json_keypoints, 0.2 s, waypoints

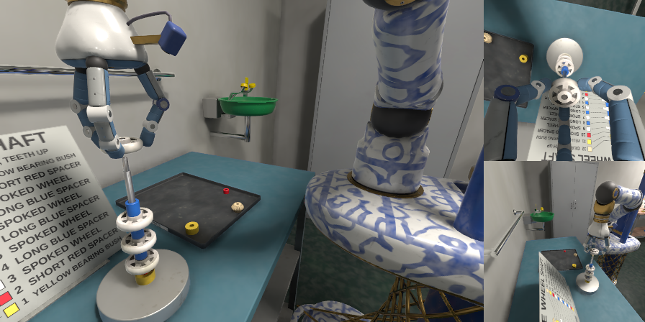R 413 415 262, -1 -1 -100, 36 93 -1, 43, tips 0 -29 146, 25 15 146, -27 16 146. Base. Camera 147 603 338, 41 -85 -34, -90 -44 1
{"arm": {"points": [414.3, 415.8, 381.9, 402.1, 385.4, 262.1, 424.7, 444.8, 261.6], "thumb": [0.0, -29.1, 145.9], "index": [25.2, 14.9, 145.9], "middle": [-26.7, 15.5, 145.7]}, "base": [0.0, 0.0, 0.000]}

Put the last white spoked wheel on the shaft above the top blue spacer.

{"arm": {"points": [414.3, 416.0, 365.6, 405.0, 392.4, 245.8, 422.4, 438.0, 245.4], "thumb": [0.0, -14.3, 140.8], "index": [6.9, 3.0, 137.8], "middle": [-7.2, 5.2, 137.7]}}
